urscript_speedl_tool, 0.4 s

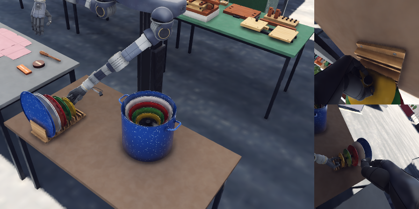R -620 823 1667, 0 99 14, -3 14 -99, 19, tips 51 87 76, 21 120 117, 4 123 122, -13 124 115, -30 109 99. L -487 1261 1465, -40 21 -89, 63 -64 -43, 19, tips 15 -23 125, 15 -71 125, 7 -43 74, -10 -40 66, -22 -39 60. Base. Camera 1345, 3 64 77, 100 -5 0

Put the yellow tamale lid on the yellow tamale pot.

speedl(in_tool([0.000, 0.000, 0.000, 0.00, 0.00, 0.00]), a=5) # right
rq_move(204) # right
set_thumb([0.000, 0.000, 0.000]) # right
set_index([0.000, 0.000, 0.000]) # right
set_middle([0.000, 0.000, 0.000]) # right
set_ring([0.000, 0.000, 0.000]) # right
set_little([0.000, 0.000, 0.000]) # right
speedl(in_tool([-0.002, 0.000, 0.001, 0.00, 0.00, 0.00]), a=5) # left
rq_move(234) # left
set_thumb([0.000, -0.019, 0.000]) # left
set_index([0.000, 0.015, 0.000]) # left
set_middle([0.000, 0.000, 0.000]) # left
set_ring([0.000, 0.000, 0.000]) # left
set_little([0.000, 0.000, 0.000]) # left
set_base([0.000, 0.000, 0.000])
